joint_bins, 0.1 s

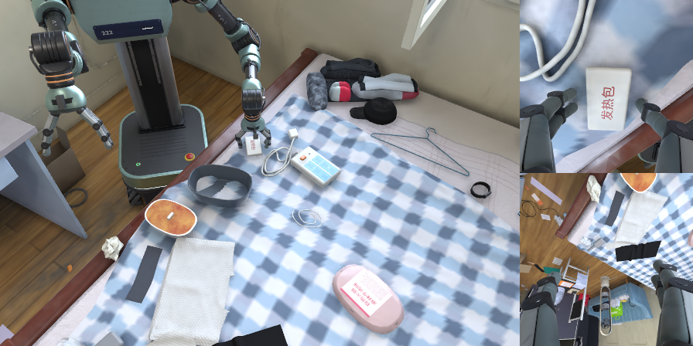R joints 80 -15 55 -10 -106 -81, 736 -102 510, 50 0 -87, 0 100 0, 126, tips 0 -75 146, 12 74 147, -12 74 147. L joints -12 34 105 33 -91 94, 364 387 16, 0 0 -100, -7 -100 0, 83, tips 0 51 146, 12 -49 147, -12 -49 146. Torso joints 487. Camera 1536 213 1309, -62 10 -78, 18 98 -1

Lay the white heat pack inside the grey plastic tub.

128 128 128 128 128 128 255 128 128 128 128 128 128 128 128 128 128 128 128 128 128 128 169 128 128 128 128 128 128 128 128 128 128
